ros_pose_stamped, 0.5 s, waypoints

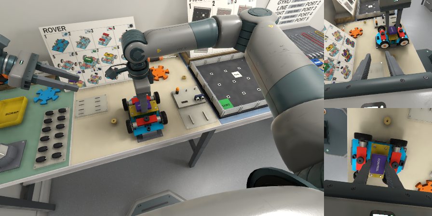R 517 -50 93, 0 1 -100, 100 1 0, 43. L 612 179 188, 0 -79 -62, -100 0 0, 46. Base. Camera 127 -19 585, 57 -17 -80, -27 -96 0
right_pose: {position: {x: 0.5166, y: -0.0504, z: 0.0927}, orientation: {x: -0.704, y: -0.710, z: -0.006, w: 0.005}}
right_gripper: {position: 0.0426}
left_pose: {position: {x: 0.6121, y: 0.1786, z: 0.1881}, orientation: {x: 0.637, y: -0.635, z: 0.308, w: 0.309}}
left_gripper: {position: 0.0458}
base: {forward: 0.0000, left: 0.0000, turn_left: 0.000}

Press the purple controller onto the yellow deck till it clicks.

right_pose: {position: {x: 0.5161, y: -0.0503, z: 0.0744}, orientation: {x: -0.704, y: -0.710, z: -0.007, w: 0.006}}
right_gripper: {position: 0.0329}
left_pose: {position: {x: 0.6120, y: 0.1784, z: 0.1882}, orientation: {x: 0.638, y: -0.635, z: 0.307, w: 0.309}}
base: {forward: 0.0000, left: 0.0001, turn_left: 0.000}
